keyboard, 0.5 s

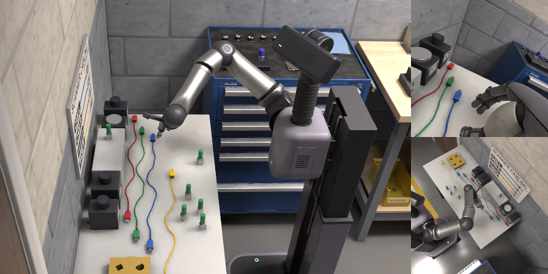R -104 1174 1422, -35 93 7, 19 0 98, 29, tips 12 18 104, 20 60 105, 5 60 105, -8 34 55. Base. Camera 1311, 3 64 77, 100 -5 0

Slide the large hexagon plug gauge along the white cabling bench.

> d106 f22 s12 e9
